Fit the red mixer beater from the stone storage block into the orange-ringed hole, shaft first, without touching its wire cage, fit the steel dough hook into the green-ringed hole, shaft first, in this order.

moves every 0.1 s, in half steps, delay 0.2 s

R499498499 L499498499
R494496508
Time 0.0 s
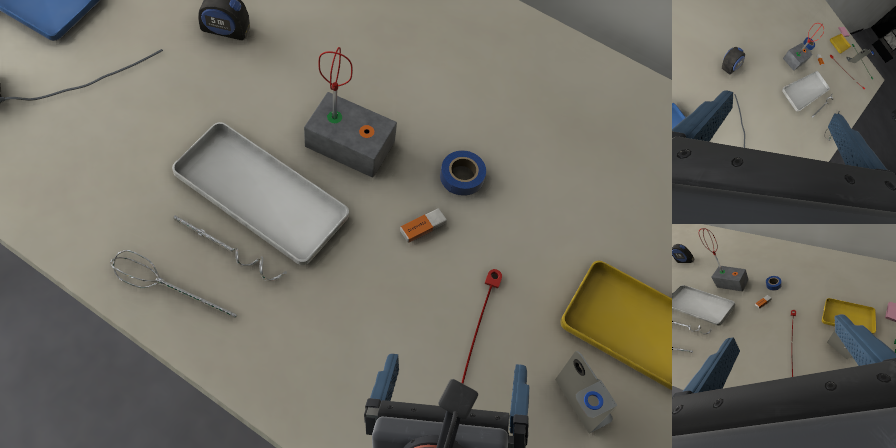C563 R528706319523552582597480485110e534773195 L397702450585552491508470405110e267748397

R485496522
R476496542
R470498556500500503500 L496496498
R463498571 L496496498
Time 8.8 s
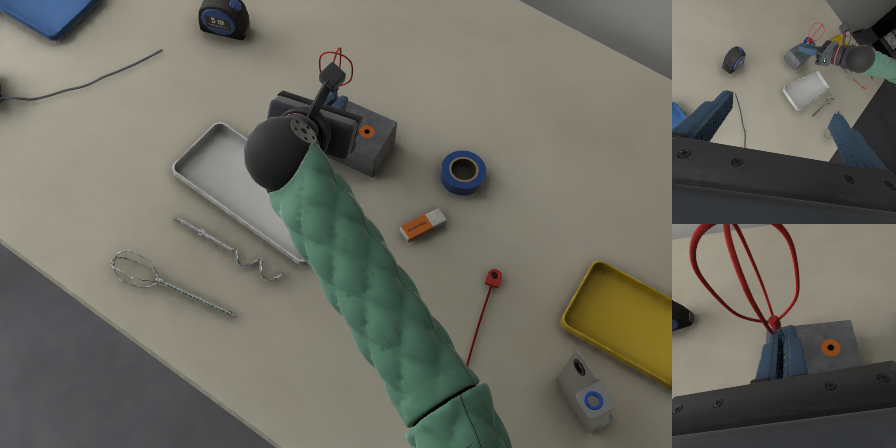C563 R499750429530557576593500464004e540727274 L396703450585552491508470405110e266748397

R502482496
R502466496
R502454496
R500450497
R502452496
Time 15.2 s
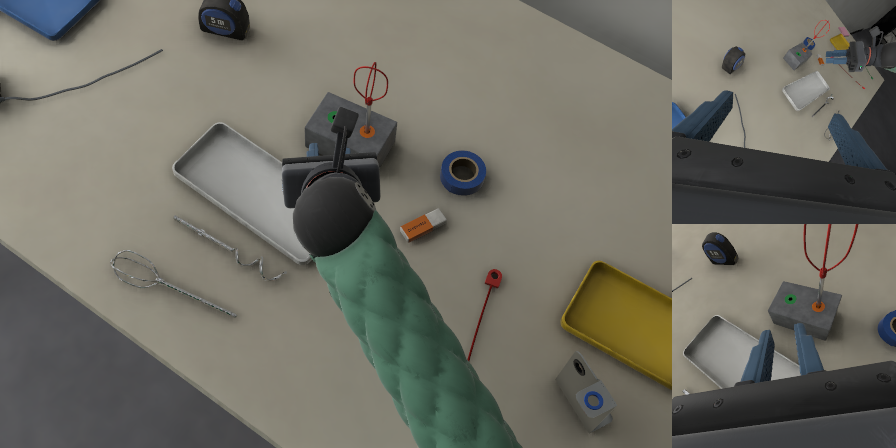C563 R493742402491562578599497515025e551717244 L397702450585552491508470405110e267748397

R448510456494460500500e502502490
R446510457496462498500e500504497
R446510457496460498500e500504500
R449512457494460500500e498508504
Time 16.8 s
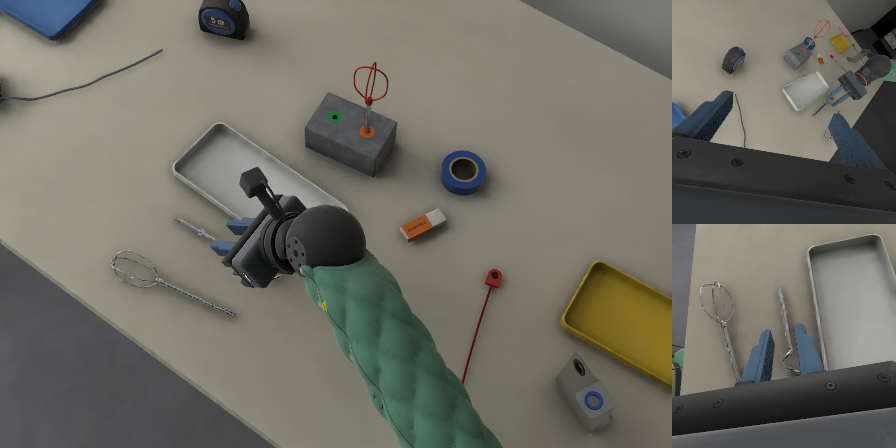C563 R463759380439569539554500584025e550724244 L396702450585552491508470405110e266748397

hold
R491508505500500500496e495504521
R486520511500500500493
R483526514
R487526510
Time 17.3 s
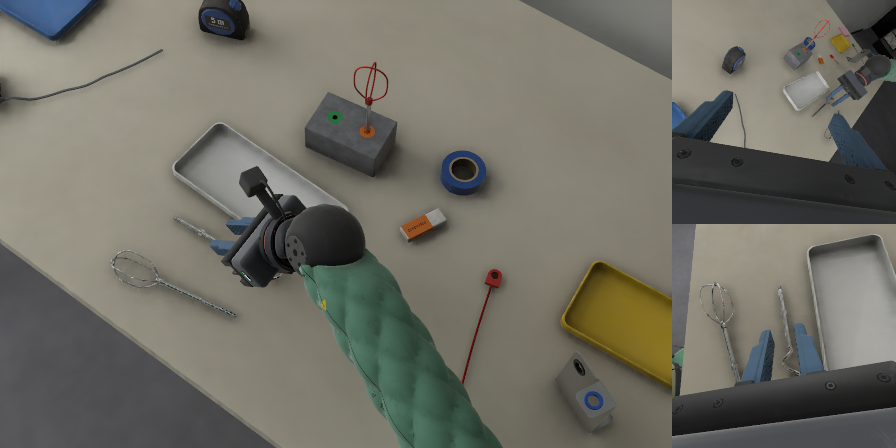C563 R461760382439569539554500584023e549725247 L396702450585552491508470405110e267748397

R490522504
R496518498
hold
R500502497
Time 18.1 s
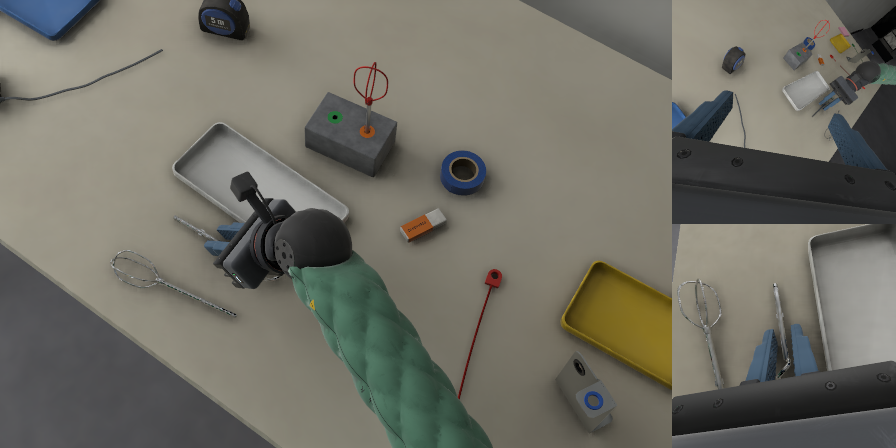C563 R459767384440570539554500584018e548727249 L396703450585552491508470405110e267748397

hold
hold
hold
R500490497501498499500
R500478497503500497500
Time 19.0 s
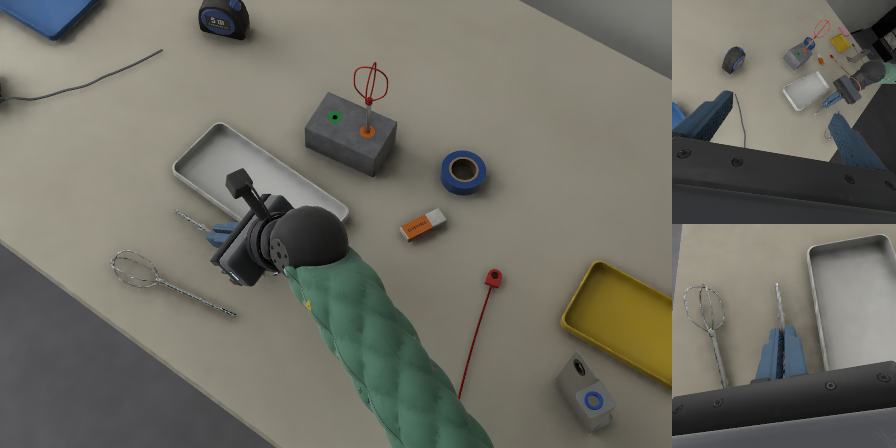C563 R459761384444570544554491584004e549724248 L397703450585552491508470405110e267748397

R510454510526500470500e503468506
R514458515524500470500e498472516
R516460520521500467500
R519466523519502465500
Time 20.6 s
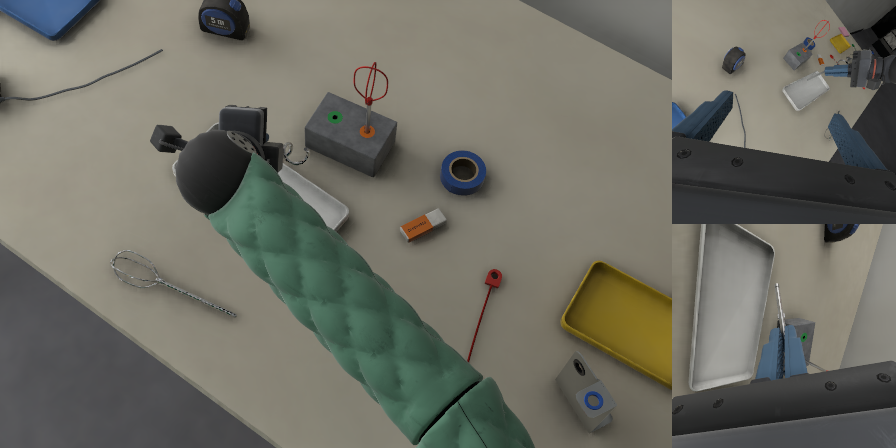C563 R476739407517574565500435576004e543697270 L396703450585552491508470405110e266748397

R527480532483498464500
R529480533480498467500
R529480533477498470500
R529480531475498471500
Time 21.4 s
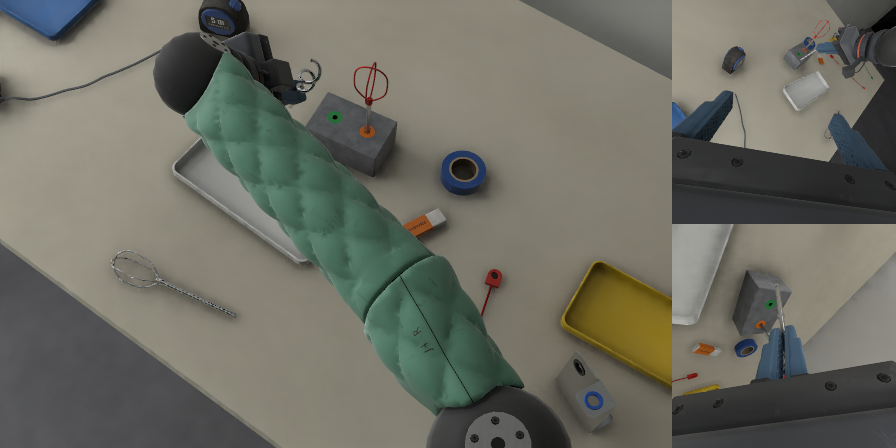C563 R488732422550576542473468591004e529679292 L396703450585552491508470405110e267748397

R539496518467498482500
R538506508469496485500
R531516501476498489500
R517520498489498494500
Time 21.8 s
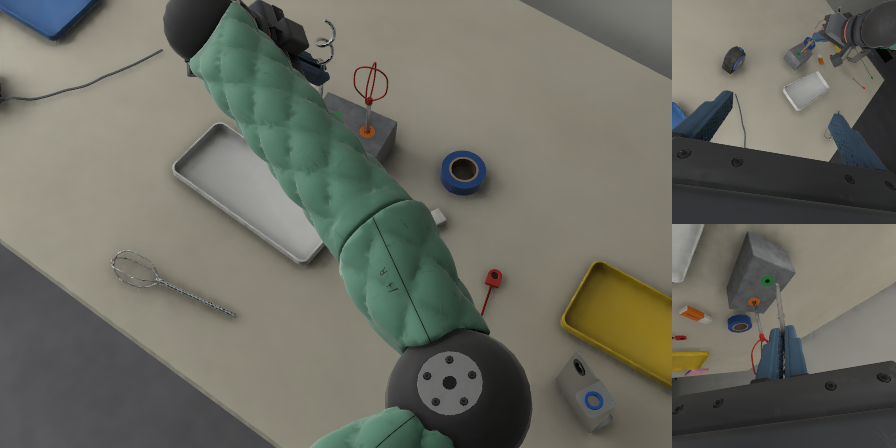C563 R496733426559577524468494595004e521675300 L396703450585552491508470405110e267748397

R506516497496500498500
R504508496
hold
hold
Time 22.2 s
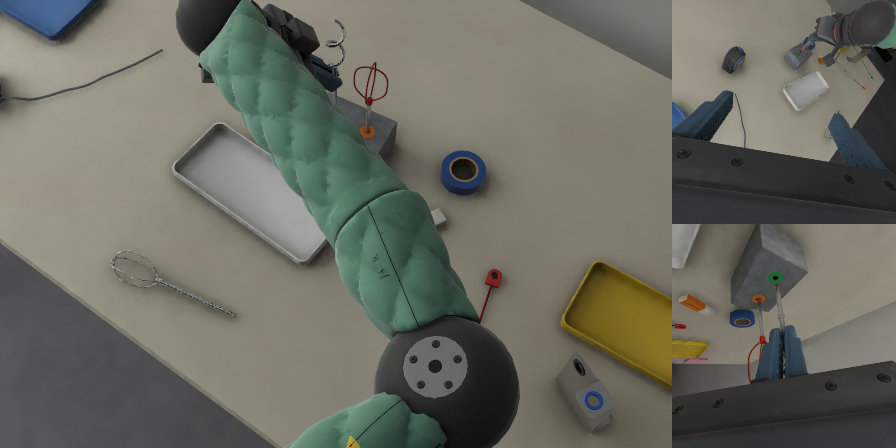C563 R498736426561577520468501595004e520676302 L396703450585552491508470405110e267748397

R500496497
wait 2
R500502497
R500508497
R500510497
R500508497
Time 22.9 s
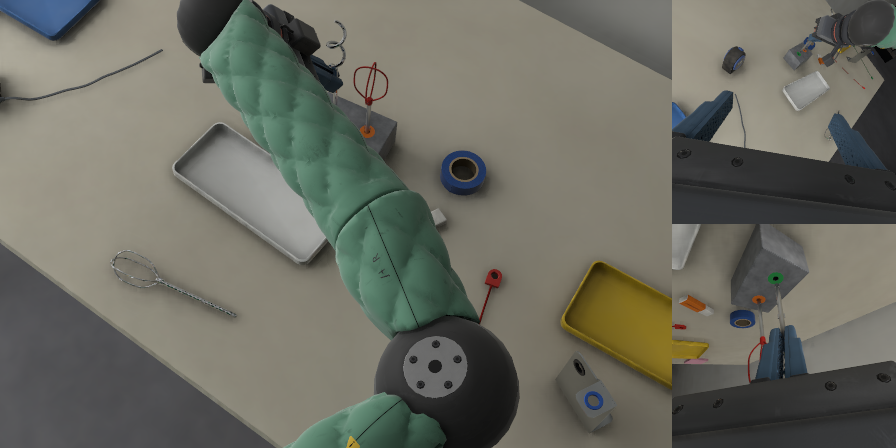C563 R498737426561577520468500595004e520677302 L396703450585552491508470405110e267748397

R500504497
R500504497
R500506497
R500508497
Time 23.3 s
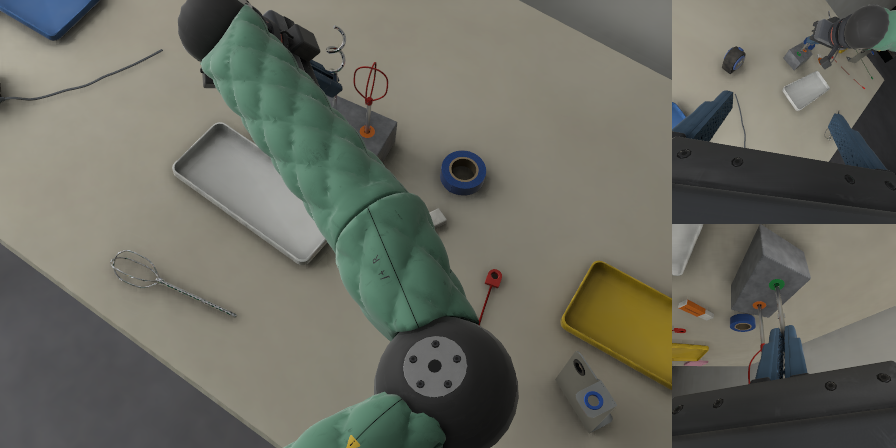C563 R498739426561577520468500595004e520678302 L396703450585552491508470405110e267748397

hold
hold
hold
R500510497
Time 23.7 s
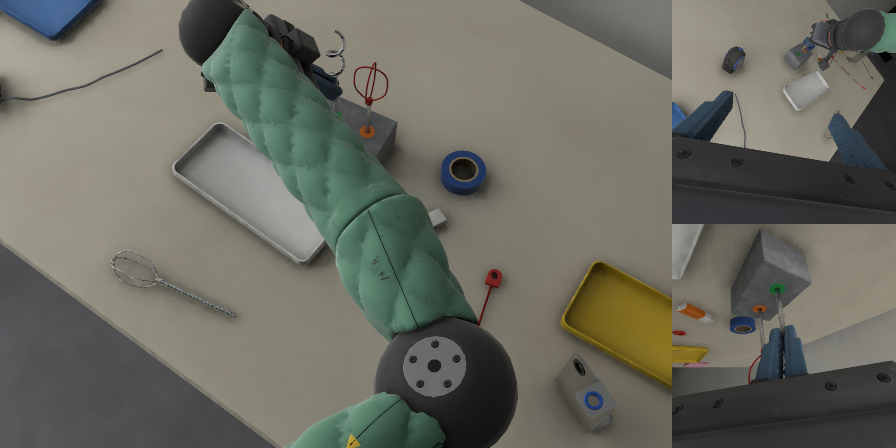C563 R498741426561577520468500595004e520678302 L396703450585552491508470405110e267748397

R500524497
R500534497
R500532497
R500524497
R500516497
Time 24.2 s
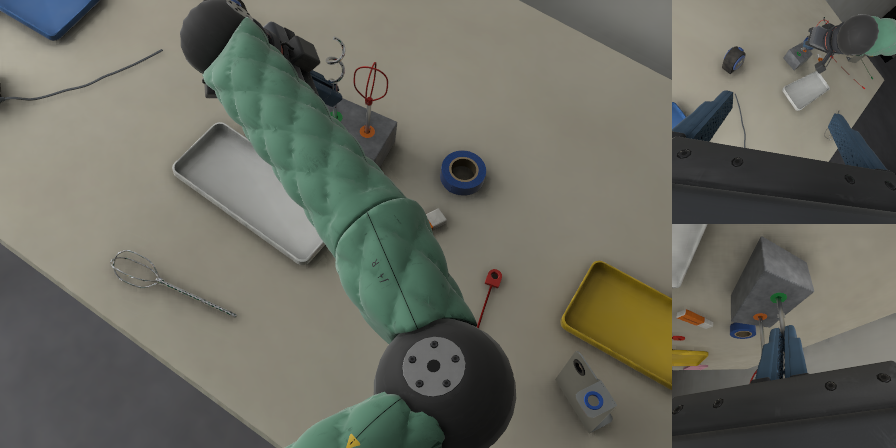C563 R498746426561577520468500595004e521681303 L396703450585552491508470405110e267748397

hold
hold
hold
R502502496499500501512
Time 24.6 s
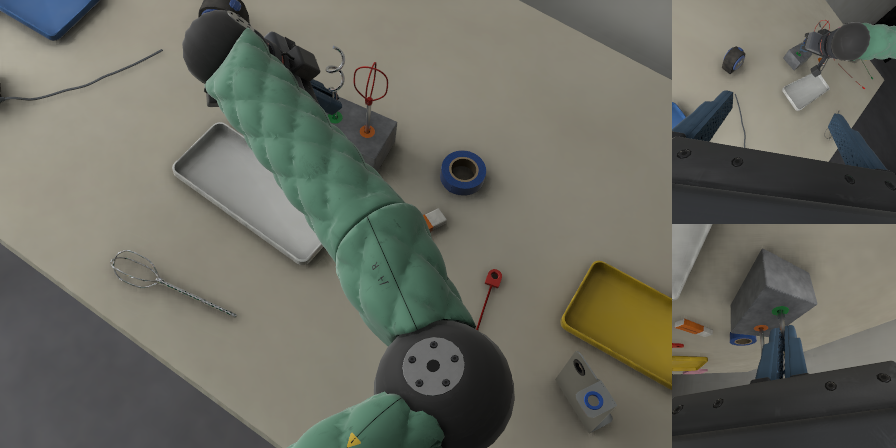C563 R498749426561577520468500595004e521682303 L396702450585552491508470405110e267748397

hold
hold
hold
R499496496
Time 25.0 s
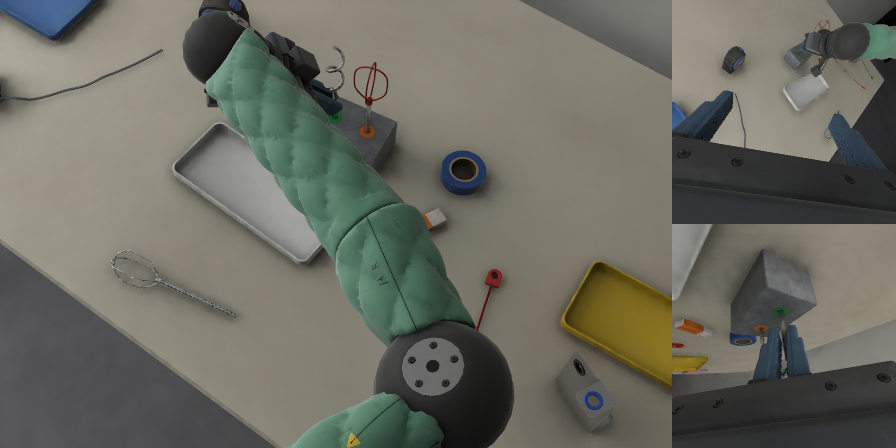C563 R498749426561577520468500595016e521683303 L396703450585552491508470405110e267748397

R486492491
R472488488
R458482485
R450478482501500501516e483490516
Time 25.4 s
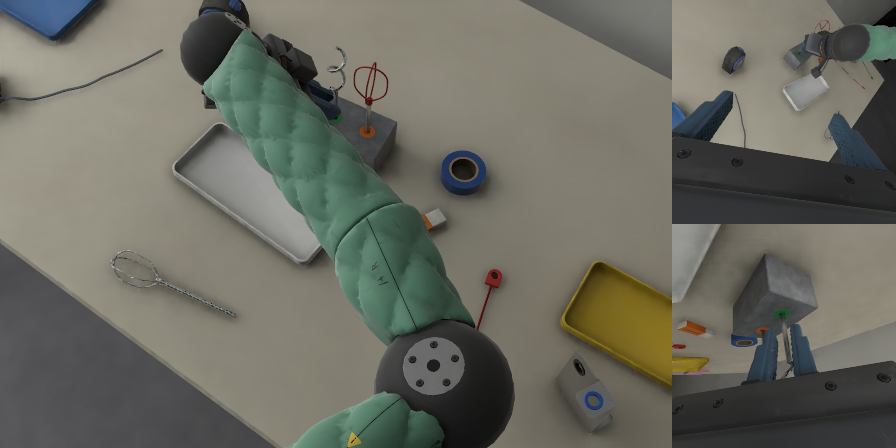C563 R496749425561577520468501595016e520682303 L396703450585552491508470405110e267748397

R447468479
R443456477500500500535
R440446477
R437442477500500500516
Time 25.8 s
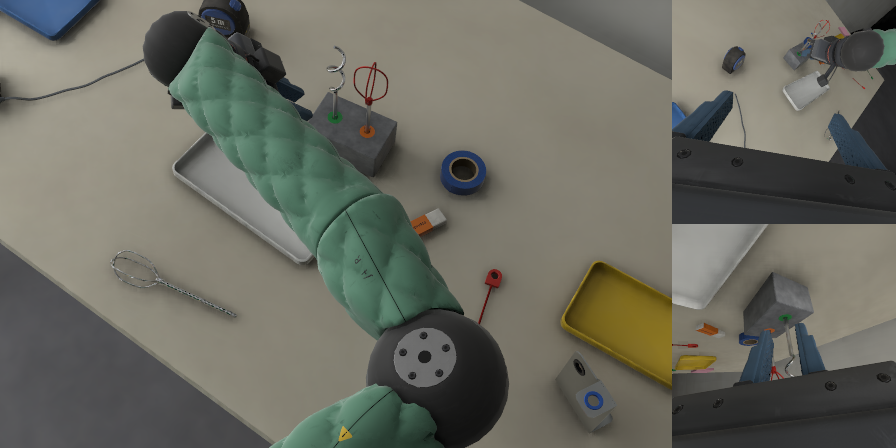C563 R485743422560577520468500595048e518677304 L396703450585552491508470405110e267748397

R445446477
R454454480500500500506
R466466485
R476476489
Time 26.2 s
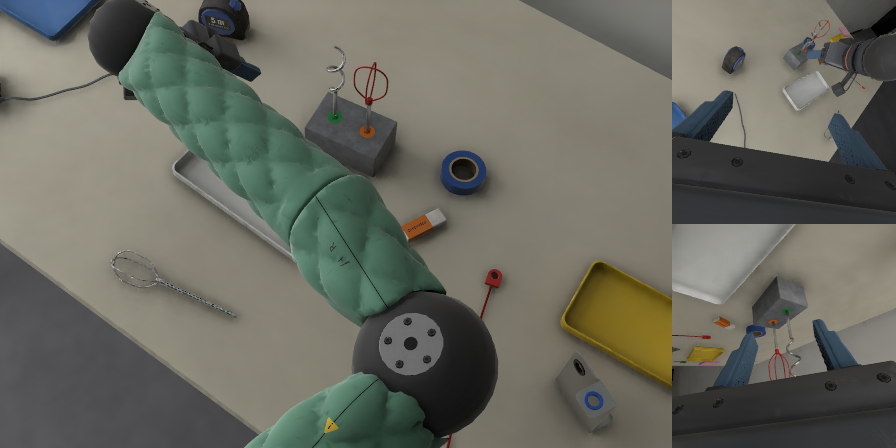C563 R473732418561577521468500595070e515671305 L396703450585552491508470405110e267748397

hold
hold
R502498496
hold
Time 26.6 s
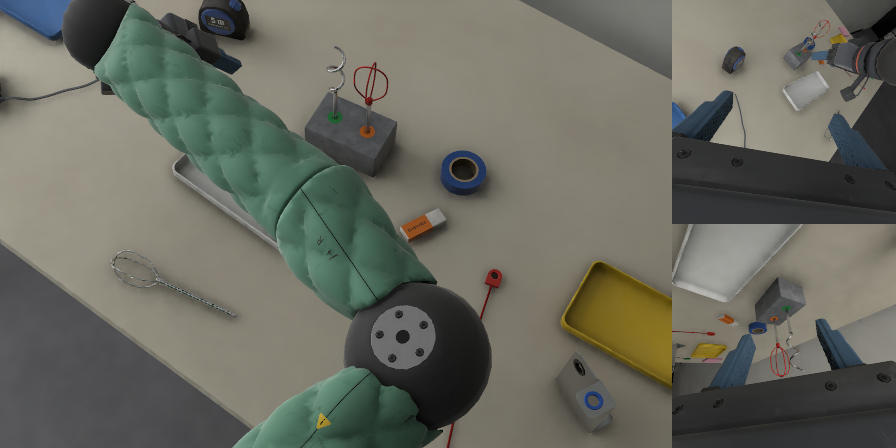C563 R470730417561577521468500595070e514670306 L396703450585552491508470405110e267748397

R500496497
hold
hold
hold
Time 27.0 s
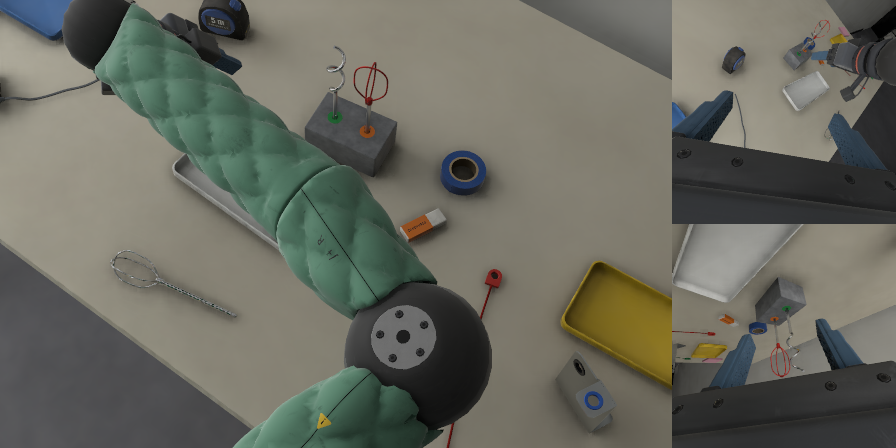C563 R470729417561577521468500595070e514670306 L396703450585552491508470405110e267748397

hold
hold
hold
hold
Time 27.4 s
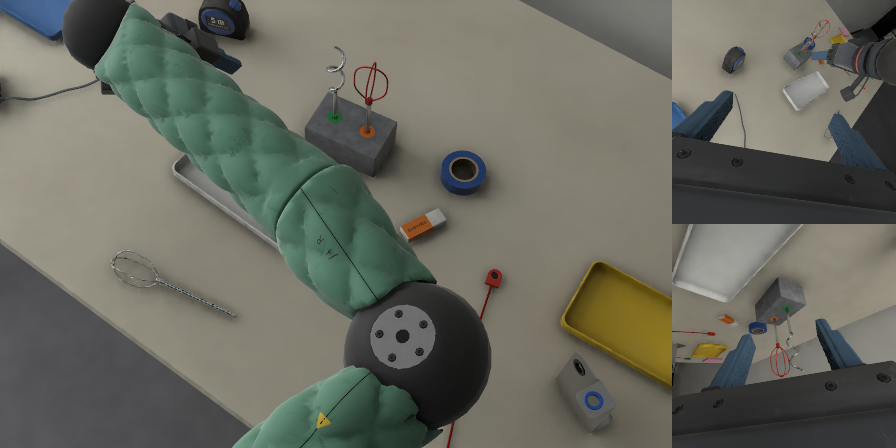C563 R470729417561577521468500595070e514670306 L396703450585552491508470405110e267748397

done
